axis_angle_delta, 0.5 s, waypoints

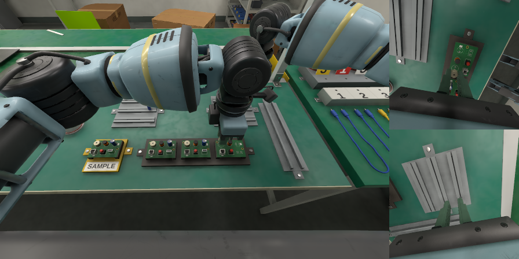R 635 -179 56, -1 0 -100, 100 1 -1, 18. L 448 -77 60, 1 0 -100, -100 -3 -1, 16. Base. Head 0 54. Camera 231 0 397, 58 0 -81, 0 -100 0

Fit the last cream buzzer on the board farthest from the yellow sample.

right position: 1.8 -0.8 -1.4; rotation: -0.54 -0.84 -0.09 0.3
left position: -0.1 -0.1 -1.2; rotation: -0.96 0.28 -0.08 0.3; gripper: 1.3
base: 0.0 0.0 0.0
